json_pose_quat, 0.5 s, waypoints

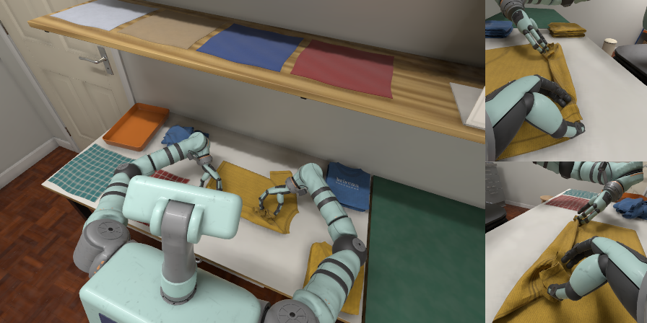R 509 -87 836, -62 0 -79, 5 100 -4, 40, tips 13 13 104, 18 66 105, 3 65 105. L 487 160 829, -72 0 -70, -12 98 13, 40, tips 13 -13 105, 18 -65 106, 4 -66 105. Base. Camera -2 -145 1641, 64 22 -74, 38 -92 5
{"right": {"position": [0.509, -0.087, 0.836], "rotation": [0.327, -0.031, -0.944, 0.009], "gripper": 0.040, "thumb": [0.013, 0.013, 0.104], "index": [0.018, 0.066, 0.105], "middle": [0.003, 0.065, 0.105]}, "left": {"position": [0.487, 0.160, 0.829], "rotation": [0.389, 0.081, -0.917, -0.036], "gripper": 0.040, "thumb": [0.013, -0.013, 0.105], "index": [0.018, -0.065, 0.106], "middle": [0.004, -0.066, 0.105]}, "base": [0.000, 0.000, 0.000]}

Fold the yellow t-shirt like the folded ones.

{"right": {"position": [0.544, -0.087, 0.891], "rotation": [0.131, -0.128, -0.983, 0.015], "thumb": [0.013, 0.012, 0.104]}, "left": {"position": [0.529, 0.160, 0.888], "rotation": [0.189, 0.128, -0.973, -0.028]}}
